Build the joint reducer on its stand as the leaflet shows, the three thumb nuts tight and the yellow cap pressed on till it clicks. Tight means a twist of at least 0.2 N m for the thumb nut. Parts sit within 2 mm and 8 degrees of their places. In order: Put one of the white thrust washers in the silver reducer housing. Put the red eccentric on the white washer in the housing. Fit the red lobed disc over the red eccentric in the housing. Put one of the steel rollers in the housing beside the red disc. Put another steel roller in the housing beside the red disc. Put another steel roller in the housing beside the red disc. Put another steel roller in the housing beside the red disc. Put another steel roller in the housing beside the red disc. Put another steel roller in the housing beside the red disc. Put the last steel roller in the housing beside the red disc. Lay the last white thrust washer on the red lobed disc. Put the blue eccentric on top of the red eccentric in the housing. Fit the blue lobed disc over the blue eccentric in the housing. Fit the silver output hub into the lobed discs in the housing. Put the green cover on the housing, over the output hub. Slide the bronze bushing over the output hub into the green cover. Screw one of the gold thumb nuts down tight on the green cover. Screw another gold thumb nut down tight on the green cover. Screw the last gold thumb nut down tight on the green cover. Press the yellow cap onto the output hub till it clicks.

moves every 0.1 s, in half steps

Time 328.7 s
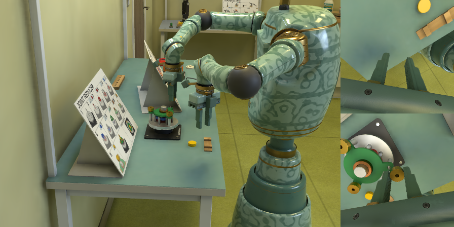C522 R505649651501600501535498594025e541574712 L532649579500600500579500561031e551584510

R490522471498494502500
R496516489
hold
hold
hold
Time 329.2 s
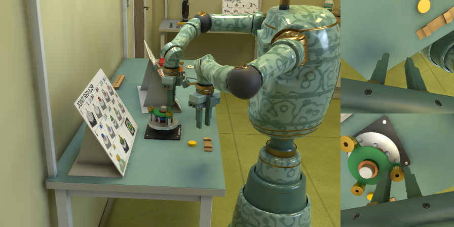C522 R504652648500600500533500594025e540576708 L532649579500600500579500561031e551584510

R500500498
hold
R500502498
R500502498
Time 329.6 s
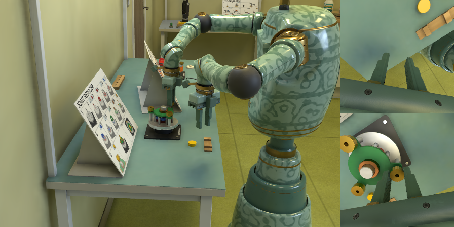C522 R504652648500600500533500594025e540576708 L532649579500600500579500561031e551584510

R500504500
R498504502
R500504502
R502504500
